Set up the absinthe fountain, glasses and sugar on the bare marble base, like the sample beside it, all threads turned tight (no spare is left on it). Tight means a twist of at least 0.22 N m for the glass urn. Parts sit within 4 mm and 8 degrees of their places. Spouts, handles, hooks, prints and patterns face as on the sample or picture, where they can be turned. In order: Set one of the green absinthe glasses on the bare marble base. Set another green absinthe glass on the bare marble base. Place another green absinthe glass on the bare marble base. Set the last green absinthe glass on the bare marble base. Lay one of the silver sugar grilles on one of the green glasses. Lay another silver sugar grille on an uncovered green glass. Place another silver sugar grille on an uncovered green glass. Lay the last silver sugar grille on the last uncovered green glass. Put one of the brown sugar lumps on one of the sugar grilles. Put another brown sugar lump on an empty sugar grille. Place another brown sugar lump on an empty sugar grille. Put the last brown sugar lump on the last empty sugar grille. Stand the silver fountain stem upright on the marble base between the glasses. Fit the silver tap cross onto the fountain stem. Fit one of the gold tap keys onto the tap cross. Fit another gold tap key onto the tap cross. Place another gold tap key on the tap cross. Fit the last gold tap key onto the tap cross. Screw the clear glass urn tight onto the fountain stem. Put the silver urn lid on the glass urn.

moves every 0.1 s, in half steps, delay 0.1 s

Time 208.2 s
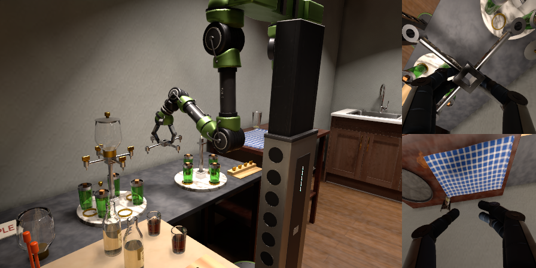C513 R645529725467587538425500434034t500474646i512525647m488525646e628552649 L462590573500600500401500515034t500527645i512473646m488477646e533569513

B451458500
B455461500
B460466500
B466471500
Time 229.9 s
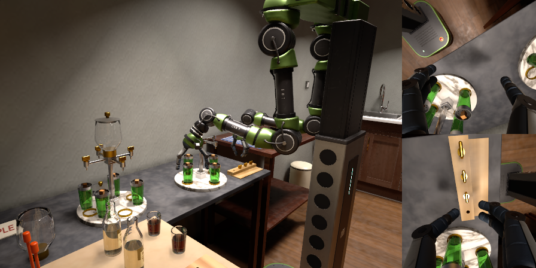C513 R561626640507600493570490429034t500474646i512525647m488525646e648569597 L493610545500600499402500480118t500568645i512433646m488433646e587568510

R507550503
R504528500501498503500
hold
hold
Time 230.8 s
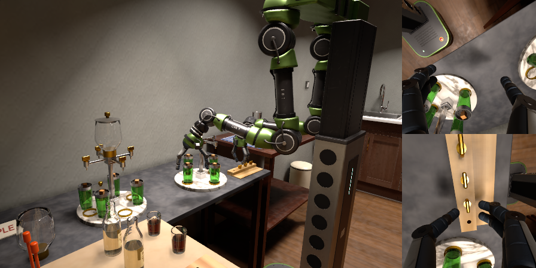C513 R562634641507600494570491429034t500474646i512525647m488525646e649569597 L493610545500600499402500480118t500568645i512433646m488433646e587568510

R499516497
R499528497502502501500t500505500i500494500
R499536497t500505500i500494500m500495500
R501534498t500505500i500494500m500495500
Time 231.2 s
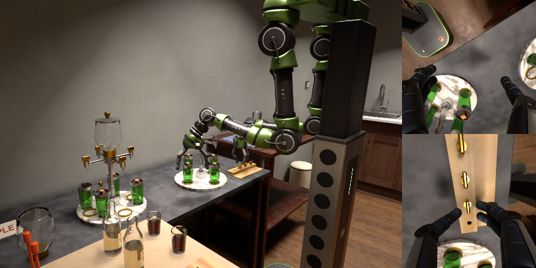C513 R561637641507600494570491429025t500479646i512520647m488520646e648569597 L493610545500600499402500480118t500568645i512433646m488433646e587568510

R501528498t500505500i500494500
Rt500505500i500494500m500495500
R503508499t500505500i500494500m500495500
Rt500505500i500494499m500495500
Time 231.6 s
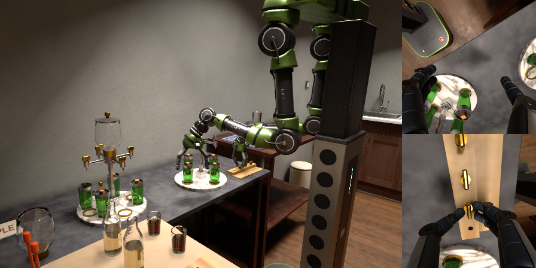C513 R561641641506600494569491429013t500484646i512513647m488515646e648569598 L493610545500600499402500480118t500568645i512433646m488433646e587568510

Rt500505500i500494499m500495500
Rt500501500i500497500m500495500
Rt500503498i500498499m500498499
Rt500507496i500495497m500496497
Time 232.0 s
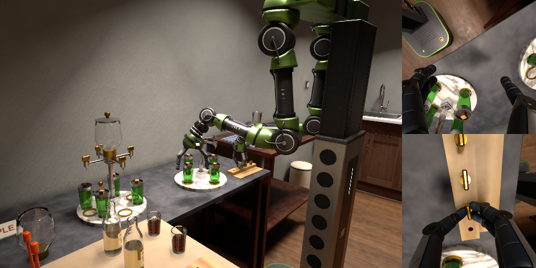C513 R561642641506600494569492428005t500488646i512509647m488511647e648569597 L493610545500600499402500480118t500568645i512433646m488433646e587568510

Rt500512495i500492496m500494497
R500494500i500491496m500493497
R501484498t500510496
R501468498
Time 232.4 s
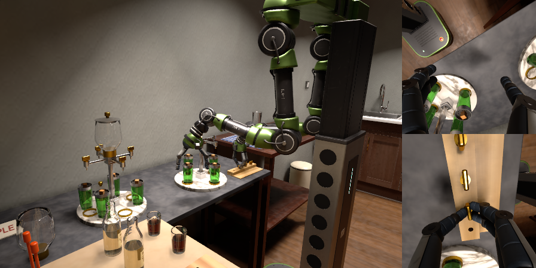C513 R561642641506600494569491428003t500489645i512509646m488511646e648569597 L493610545500600499402500480118t500568645i512433646m488433646e586568510

R500452496
R495430491
R489412485
R479398472
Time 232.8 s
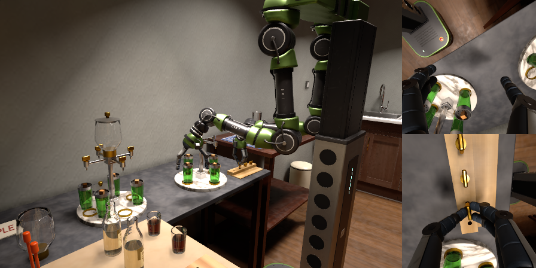C513 R561635640506600494569492428003t500489645i512509646m488511646e649569597 L493610545500600499402500480118t500568645i512433646m488433646e587568510

R472392458500498500500
R462390445
R455392436
R449396429
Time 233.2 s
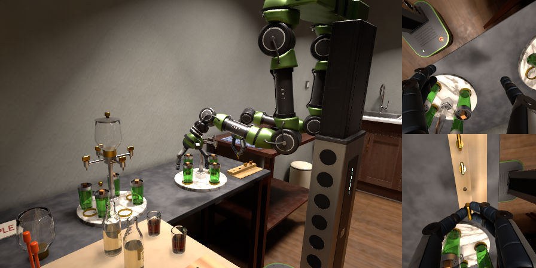C513 R557619635506600495570492429003t500489645i512509646m488511646e647569598 L493610545500600499402500480118t500568645i512433646m488433646e587568510

R445398423498498499500
R443404418
R439408416
R436412413
